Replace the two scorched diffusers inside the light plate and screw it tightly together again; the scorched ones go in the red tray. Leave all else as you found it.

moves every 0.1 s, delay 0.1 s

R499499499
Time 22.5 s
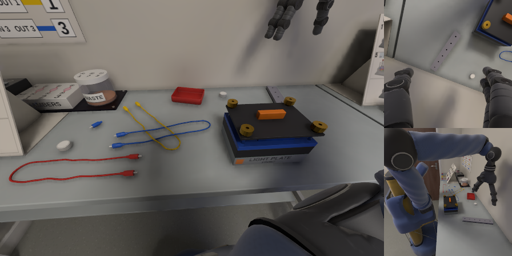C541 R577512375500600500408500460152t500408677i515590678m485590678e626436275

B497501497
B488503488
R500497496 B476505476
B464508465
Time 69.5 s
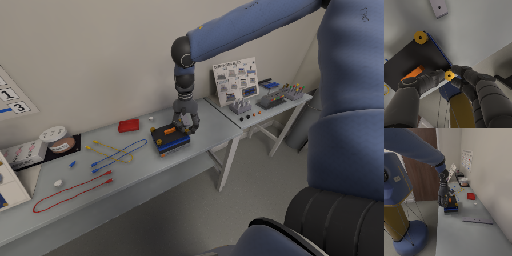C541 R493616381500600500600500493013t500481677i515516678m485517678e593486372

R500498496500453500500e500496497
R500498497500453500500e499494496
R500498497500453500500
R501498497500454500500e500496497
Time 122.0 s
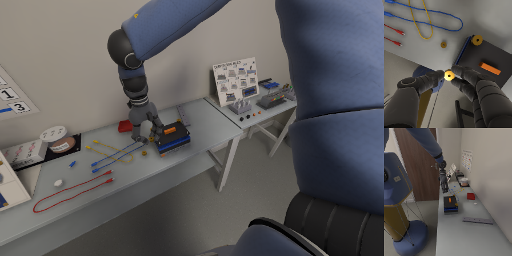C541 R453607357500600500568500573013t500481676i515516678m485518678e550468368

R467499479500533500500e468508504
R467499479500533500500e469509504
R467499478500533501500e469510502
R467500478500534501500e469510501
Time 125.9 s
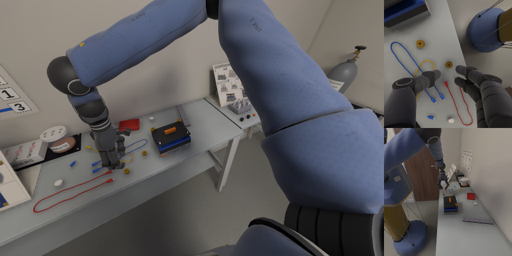C541 R426617340500600501504501400031t500473676i515526678m485526678e518491378

R510475518499534499500e523496504
R516488529499534499500e528504508
R520496536500533500500
R522499538500533500500e531508509
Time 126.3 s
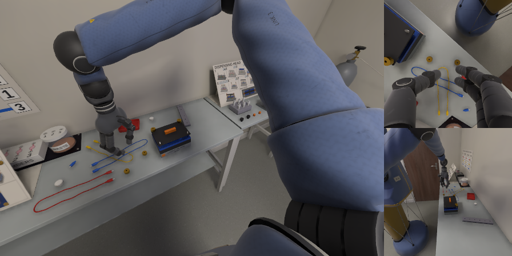C541 R431608350500600500453500412031t500473676i515526678m485527678e529488379

R523499538500534499500e528494501
R522499537501534499500e527494500
R522498537501534499500e528504504
R522499539501533500500e528510507
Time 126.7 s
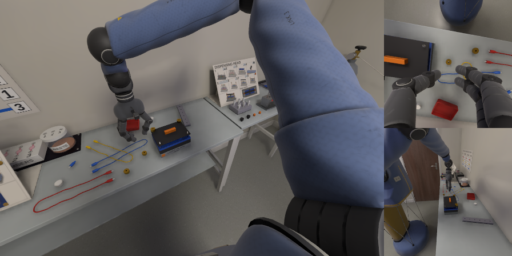C541 R441608368500600499415500448031t500473676i515526678m485527678e542488380

R522501538501531500500e526512507
R519502533501528500500e522512506
R512503520501521499500e512510504
R505503507501514499500e504509504
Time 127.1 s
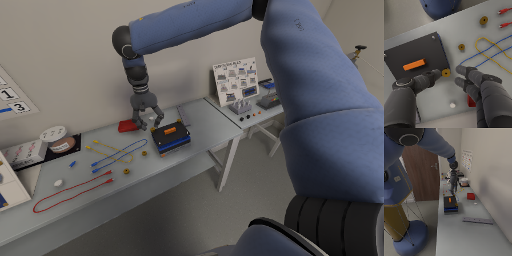C541 R450609383500600499400500491031t500473676i515526678m485527678e554492383

R500502500500507500500e501504502
R499500499500502500500
hold
hold
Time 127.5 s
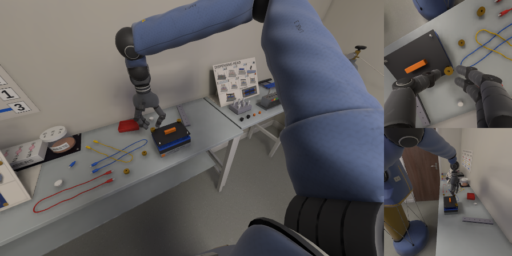C541 R451610385500600499400500501031t500473676i515526678m485527678e555493383

hold
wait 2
R500505498
R500511497t500502500i500498500m500498500
R500512498t500503499m500497499
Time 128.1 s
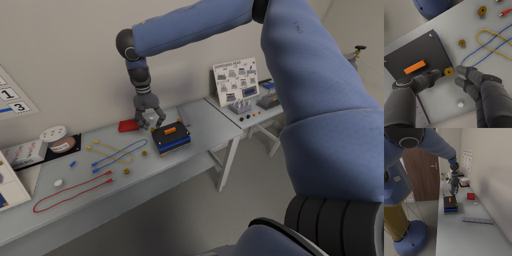C541 R451612385500600499400500500031t500473676i515526678m485526678e555494384

R500510499t500502500i500497500m500497500
R500506498501499500500t500504500i500496500m500495500
R499501498501498500500t500503501i500496500
R499499499500498500500t500504500i500496500m500495500
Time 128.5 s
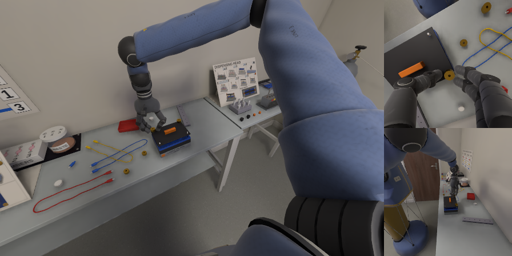C541 R451616384500600500400500499024t500476676i515523678m485522678e554497385

R500499499500498500500t500504500i500496500m500495500
R500499499500498500500t500504500i500496500m500495500
R499498499500498500500t500504500i500496500m500501500
R499499499500498500500t500499500i500496500
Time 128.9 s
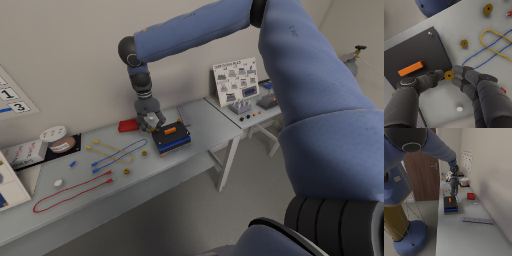C541 R451616384500600500400500496016t500480677i515518678m485519679e554497385

R500499498500494500500i500495500m500501499
R500499499500479500500t500506498i500497499m500493498
R499499500500463500500t500511496i500494497m500490497e497491496
R499498500500455500500t500512496i500493496m500490497
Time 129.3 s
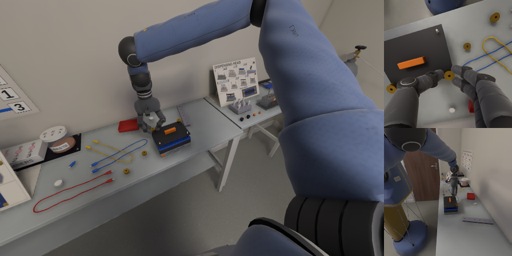C541 R451616385500600500404500473015t500481676i515517678m485519678e554496385

R499497499500454500500t500512495i500492496m500491497
R498498499500453500500t500513495i500491497m500489497e496491496
R498498499500452500500t500515494m500488496
R498497499500452500500t500516494i500491497e496489494
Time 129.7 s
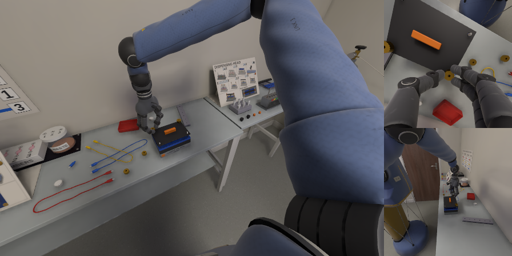C541 R451616385500600500446500416012t500481676i515515677m485518678e552491382

R498498499500452500500
R498498498501452500500e495489494
R498498498500451500500
R498498498500451500500e494489494
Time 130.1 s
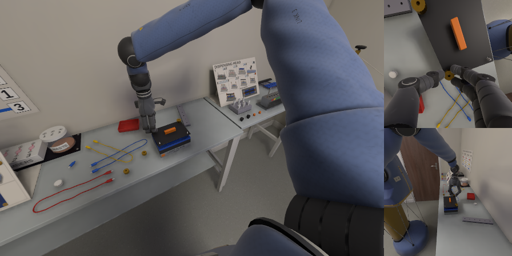C541 R450616385500600500517500401012t500482676i515514677m485517678e550486379

R498498498500452500500
R498498497500452500500e494488493
R498498497500452500500
R499498497500452500500e493488492
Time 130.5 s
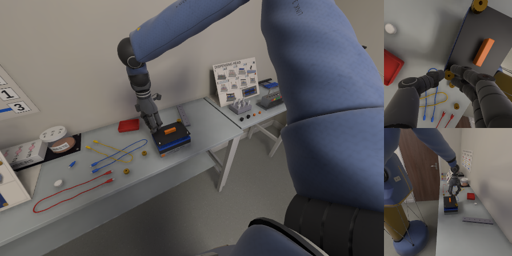C541 R450616385500600500580500440012t500482676i515515677m485517678e547480376

R499498496500452500500
R499498496500451500500
R500498496500452500500e494489492
R500498496500452500500m500487495e493487491
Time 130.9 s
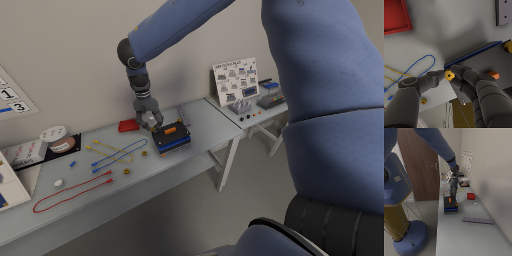C541 R450616385500600500600500510012t500482676i515515677m485518678e544474372

R500498496500452500500e493488491
R501498497499452500500e493489491
R501497497499452500500
R501498497500451500500
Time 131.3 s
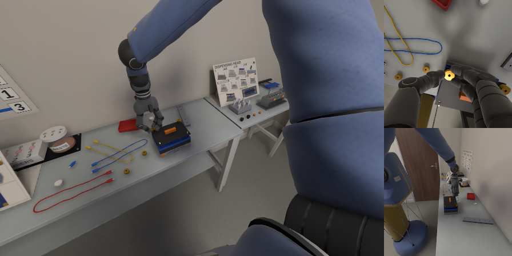C541 R450616384500600500567500575012t500482676i515515677m485518678e541468367

R501498498500451500500e491488489
R502497498500452500500t500514494i500492497
R501498498500466500500t500507497i500496499m500494498
Rt500499500i500501500m500501500e502504504
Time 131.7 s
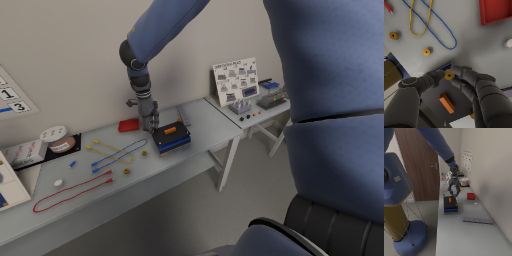C541 R450616384500600500501500600012t500482676i515515677m485518678e537462362

R501497499500499500500t500498500i500502500m500501500
R500496499500502500500t500497500i500503500m500502500
R499496498500515500500t500497500i500503500m500504500
R499497498500535500500t500497500i500503500
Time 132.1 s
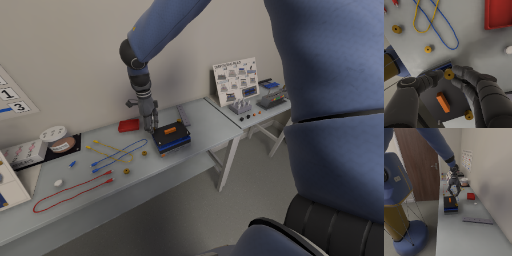C541 R450615384500600500499500600018t500479676i515518678m485520678e538462362

R499499499500546500500
R499499500500549500500
R498499500500549499500e505515512
R498499500500549499500i500501500
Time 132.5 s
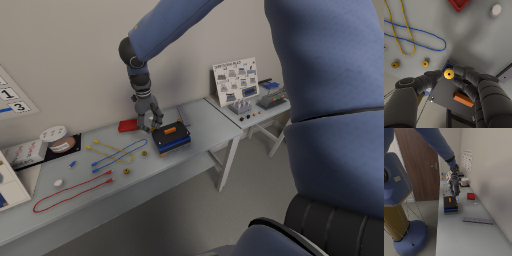C541 R450615384499600500564501577023t500477677i515521678m485523678e542468367

R498499499501549500500i500502500
R499499499501548500500t500499500e507515511
R500499499500548500500
R500499500500549500500e506514510
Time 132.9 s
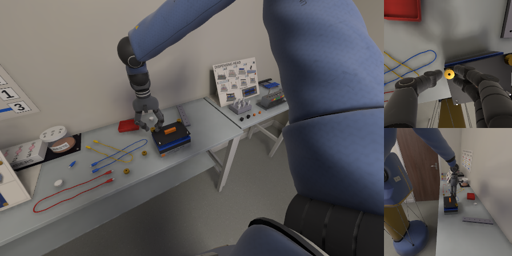C541 R450615385500600500599500513024t500476677i515522678m485523678e545474372

R500500500500549500500
R500499499500549500500
R500499499500549500500e505514509
R500499500500548499500
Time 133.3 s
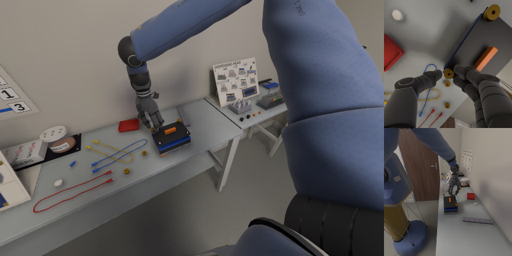C541 R450615385499600500581500441025t500476677i515523678m485523678e549480376

R500498499500547499500
R501499499501547500500e504514507
R501499499501547500500
R500499498500546500500
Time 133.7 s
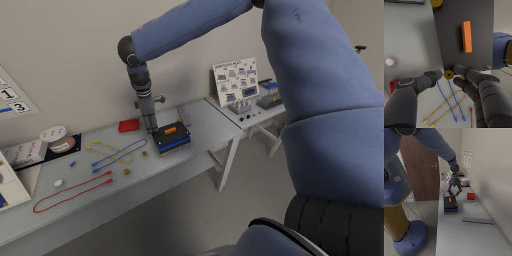C541 R450615385500600500520500402025t500476677i515523678m485523678e551485379

R501499499500547500500e504513507
R500499499500547500500
R500499497500546500500
R500499497500546500500e503511505
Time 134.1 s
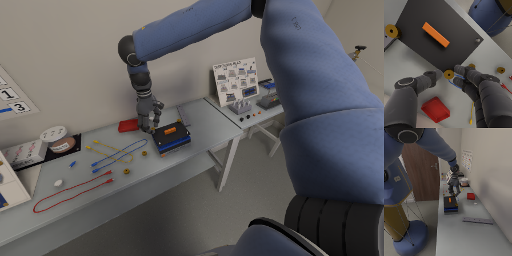C541 R451615385500600500450500413025t500476677i515523678m485523678e553491382

R501499498500547500500
R500498497500547500500
R500499497500546500500e502514506
R499499498500546500500
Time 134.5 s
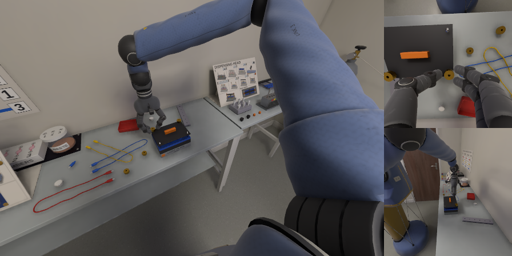C541 R451615384500600500405500468025t500476677i515523678m485523678e555496385

R499499498500547500500e501510504
R499499498500547500500
R499498497500546500500
R499499497500546500500e501512505
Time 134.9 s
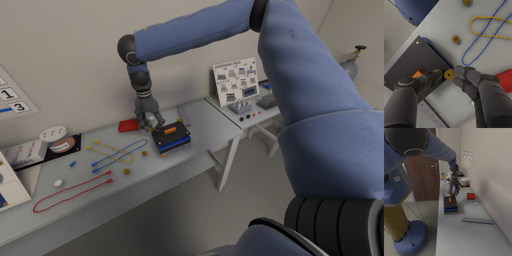C541 R451615384500600500408500538025t500476677i515523678m485523678e555500386

R499499498500547500500
R499499498500544500500e500510503
R499500498500526500500
R499499498500508500500
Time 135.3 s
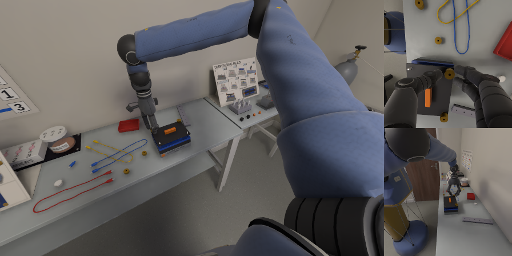C541 R451615384500600500451500587025t500476677i515523678m485523678e556504388

hold
hold
R499501499t500504500i500496500m500495500e498497499
R499502499500498500500t500505500i500495500m500494500e497494498
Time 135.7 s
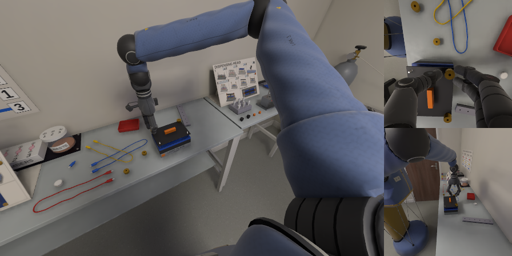C541 R451615384500600499453500588025t500476677i515523678m485523678e556505388

R499500499500497500500t500505500e498492497
R500499499501497500500t500505500i500495500m500499500e500492497
Rt500501500i500495500e499495498
R500499498500495500500i500499500m500498499
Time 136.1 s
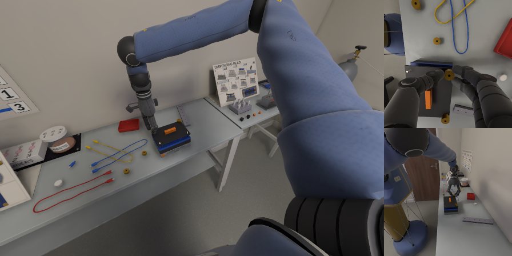C541 R450616384500600500450500586016t500481677i515518678m485520679e555501386

R500499499500479500500t500505498i500498499m500494498
R501499500500462500500t500508497i500496498m500491497e499494497
R500498499500455500500t500509496i500494497
R500498499500453500500t500509496i500494497e498491496
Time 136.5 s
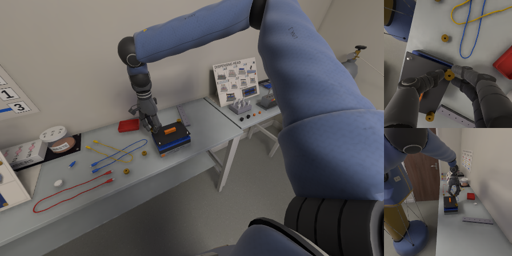C541 R451616384500600500420500560014t500481677i515517678m485518678e554498385

R500498500500453500500t500511496i500494498m500491497
R499498500500453500500t500510496e497491496
R499498500500454499500
R499498500500456500500
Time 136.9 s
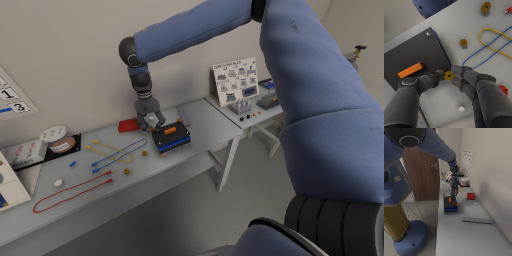C541 R451616384500600500400500491013t500482676i515516677m485518678e553493383

R499498500500457500500
R499498500500456500500
R498498499500455500500
R498498499500454500500
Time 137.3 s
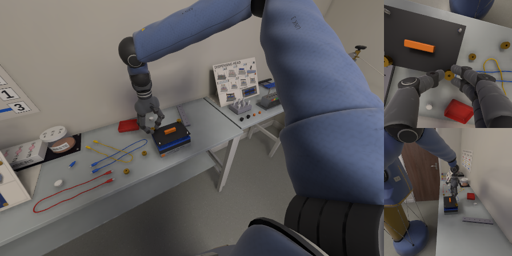C541 R451616385500600499428500431013t500481676i515516677m485517678e552490382

R498498499501453500500e495490495
R498498499501453500500
R498498499500452500500e494489494
R498498498500452500500
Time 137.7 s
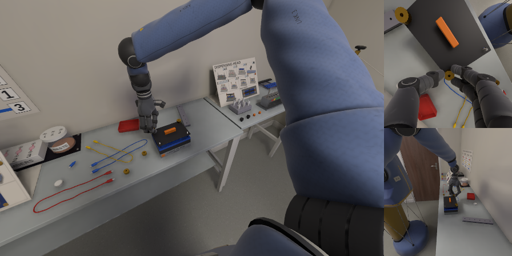C541 R450616385500600500492500400013t500481676i515516677m485517678e550486380

R498498498500452500500e494489493
R498498498500451500500
R498497497500451500500e493488492
R498498497500451500500
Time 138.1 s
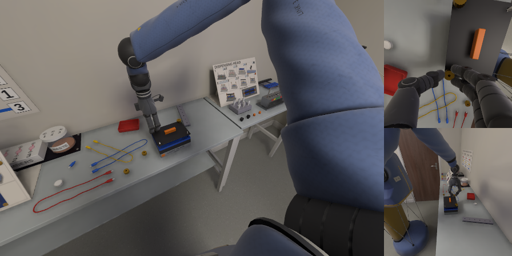C541 R450616385500600500562500422013t500481676i515516677m485517678e548480376

R498498497500451500500
R499497497500452500500e493488492
R499498497500452500500
R499498497500451500500e493487491
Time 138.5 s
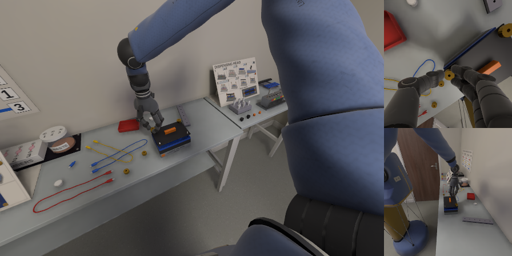C541 R450616385500600500599500485013t500481676i515516678m485517678e544474372

R500497497500451501500
R500498497500451500500e493488490
R500498497500452500500
R500497497500452500500e492488490
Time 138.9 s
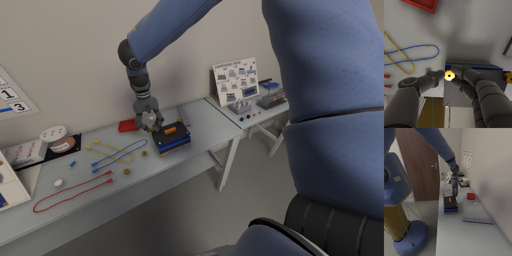C541 R449616384500600500582500557013t500482676i515516678m485518678e540468367

R501497498500451500500
R501498498500451500500
R501498498500451500500e490488488
R501497499500461500500t500505498i500497498m500495498
